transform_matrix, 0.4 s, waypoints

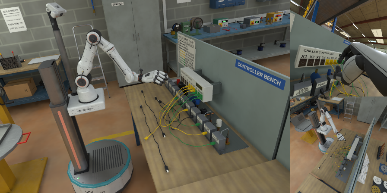R 702 -174 246, 77 -18 -61, 42 -58 70, 5, tips 24 48 154, 25 86 156, 9 62 105, -14 57 94, -30 56 84. Base. Camera 284 -1569 912, 14 87 -47, 97 -22 -11
matrix: 0.481 0.419 0.770 0.702 0.796 -0.577 -0.184 -0.174 0.367 0.702 -0.611 0.246; gripper: 0.005; thumb: 0.024 0.048 0.154; index: 0.025 0.086 0.156; middle: 0.009 0.062 0.105; ring: -0.014 0.057 0.094; little: -0.030 0.056 0.084
base: 0.000 0.000 0.000

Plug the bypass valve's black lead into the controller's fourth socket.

matrix: 0.165 0.678 0.716 0.681 0.855 -0.461 0.238 -0.122 0.492 0.573 -0.656 0.207; index: 0.026 0.086 0.156; middle: 0.009 0.062 0.106; little: -0.030 0.056 0.085
